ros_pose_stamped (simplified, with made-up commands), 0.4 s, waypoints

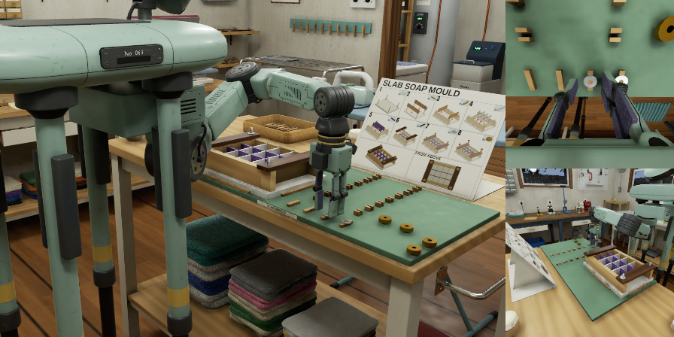R 464 -256 887, 0 0 -100, -10 -100 0, 40. Base. Camera -531 -917 1354, 71 64 -31, 67 -74 1
pose: {position: {x: 0.4639, y: -0.2558, z: 0.8869}, orientation: {x: -0.999, y: 0.048, z: 0.000, w: 0.001}}
gripper: {position: 0.0404}
base: {forward: 0.0000, left: 0.0000, turn_left: 0.000}

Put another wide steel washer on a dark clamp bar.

pose: {position: {x: 0.4642, y: -0.2559, z: 0.8768}, orientation: {x: -0.999, y: 0.043, z: 0.000, w: 0.001}}
gripper: {position: 0.0134}
base: {forward: -0.0001, left: -0.0001, turn_left: 0.000}
